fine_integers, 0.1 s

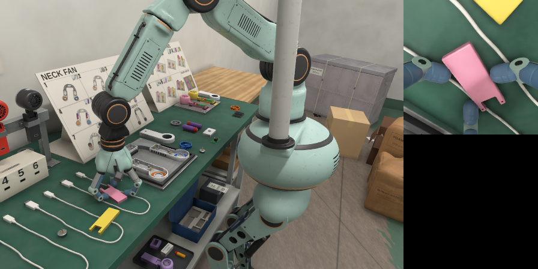R 261 467 800, 0 1 -100, 93 36 0, 47, tips 0 -31 133, 27 15 133, -27 16 132. Base. Camera -227 934 1315, 41 -80 -44, -87 -49 8
26087,46685,79979,-17704,-25919,-94,4652,0,-3147,13273,2705,1535,13266,-2695,1574,13237,0,0,0

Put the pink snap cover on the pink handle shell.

26088,46677,79953,-17707,-25919,-89,3413,0,-2184,13273,2215,1322,13268,-2348,1376,13238,2,0,0
